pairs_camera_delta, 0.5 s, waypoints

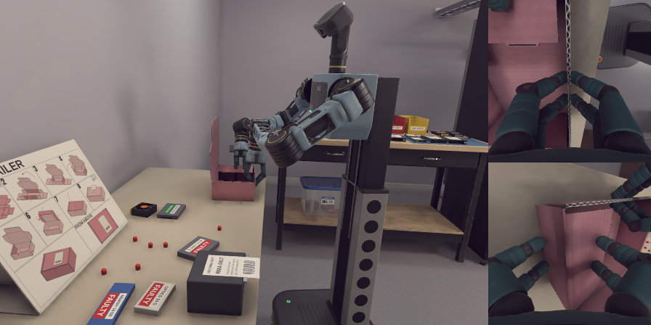R -17 39 1461, -3 94 -33, -2 -34 -94, 61, tips 19 -37 121, 19 40 123, -19 37 121, -19 -37 121. L 42 76 1343, -7 96 26, 100 8 -2, 0, tips 19 6 131, 19 -7 130, -19 -6 131, -19 6 131. Base. Camera 464, 3 -97 -25

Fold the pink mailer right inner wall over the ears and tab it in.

R: position x=-8 y=+38 z=+13 rotation rx=+25.5 ry=+0.3 rz=+0.1 grip=-13 thumb thumb_x=+0 thumb_y=+4 thumb_z=-3 index index_x=+0 index_y=-10 index_z=-3 middle middle_x=+0 middle_y=-8 middle_z=-3 ring ring_x=+0 ring_y=+7 ring_z=-3 | L: position x=-2 y=+5 z=+1 rotation rx=+0.0 ry=+0.2 rz=-0.3 thumb thumb_x=+0 thumb_y=-18 thumb_z=-9 index index_x=+0 index_y=+32 index_z=-23 middle middle_x=+0 middle_y=+33 middle_z=-24 ring ring_x=+0 ring_y=-32 ring_z=-23 | base forward=+0 left=+0 turn_left=+0.0
